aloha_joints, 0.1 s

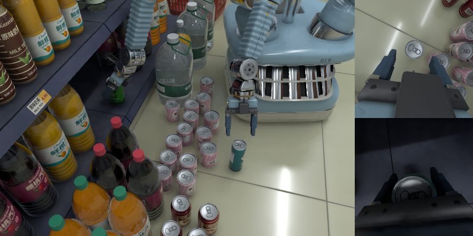R joints 63 41 -5 99 71 -27 -38, 215 -751 192, -16 -56 -81, -96 27 0, 70. L joints -76 88 -32 82 -2 19 69, 449 -245 182, 47 0 -88, 0 -100 0, 76. Torso joints 78. Camera 1128 -431 950, -70 -3 -71, -2 100 -3
[-1.322, 1.543, -0.559, 1.434, -0.040, 0.332, 1.206, 0.81, 1.099, 0.724, -0.090, 1.734, 1.233, -0.476, -0.663, 0.74, 0.078]

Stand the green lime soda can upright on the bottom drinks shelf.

[-1.322, 1.543, -0.559, 1.434, -0.040, 0.332, 1.206, 0.81, 1.103, 0.729, -0.089, 1.733, 1.193, -0.489, -0.625, 0.69, 0.078]
